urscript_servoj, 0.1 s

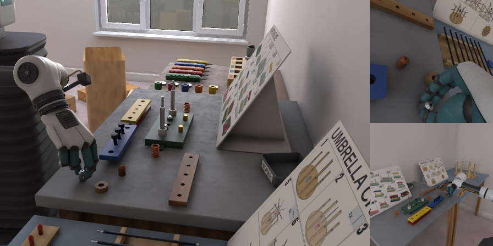R joints 14 52 79 30 -62 35, 470 -628 823, 0 0 -100, 77 -64 0, 8, tips 15 36 124, 24 58 125, 7 59 125, -10 40 60, -21 40 54. Torso joints 307. Base. Camera 675 -1300 1232, 2 92 -40, 100 -1 3
servoj([0.2508, 0.9032, 1.3710, 0.5254, -1.0868, 0.6141])
rq_move(234)
set_thumb([0.015, 0.036, 0.124])
set_index([0.024, 0.058, 0.125])
set_middle([0.007, 0.059, 0.125])
set_ring([-0.010, 0.040, 0.060])
set_little([-0.021, 0.040, 0.054])
set_torso([0.307])
set_base([0.000, 0.000, 0.0000])

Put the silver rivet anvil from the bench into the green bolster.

servoj([0.2479, 0.9593, 1.4293, 0.5691, -1.1386, 0.6400])
rq_move(255)
set_thumb([0.016, 0.047, 0.121])
set_index([0.023, 0.052, 0.123])
set_middle([0.006, 0.053, 0.123])
set_ring([-0.010, 0.041, 0.057])
set_little([-0.021, 0.040, 0.053])
set_base([0.000, 0.000, 0.0002])
